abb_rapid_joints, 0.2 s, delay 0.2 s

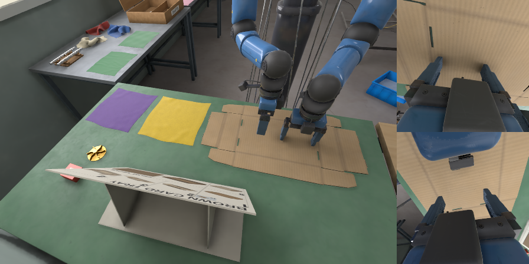R joints -26 0 102 -1 -100 -65, 409 -60 62, 4 0 -100, 100 1 4, 94. L joints -23 2 92 0 -94 23, 419 73 15, 1 0 -100, 0 -100 0, 94. Torso joints 751. Base. Camera 911 -94 578, -59 -27 -76, -32 94 -9
T_ROB_R: MoveAbsJ [-25.8,0.1,102.5,-0.9,-100.4,-65.2], vmax, fine, tool0;
T_ROB_R: g_MoveTo 94.0;
T_ROB_L: MoveAbsJ [-22.9,1.7,92.3,-0.1,-93.6,23.2], vmax, fine, tool0;
T_ROB_L: g_MoveTo 94.0;
Set_torso [750.5];
Set_base [0.0,0.0,0.0];

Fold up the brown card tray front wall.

T_ROB_R: MoveAbsJ [-25.9,0.2,102.3,-0.9,-100.3,-65.2], vmax, fine, tool0;
T_ROB_L: MoveAbsJ [-24.3,-2.1,95.2,0.0,-93.2,24.3], vmax, fine, tool0;
Set_base [0.3,0.0,0.0];
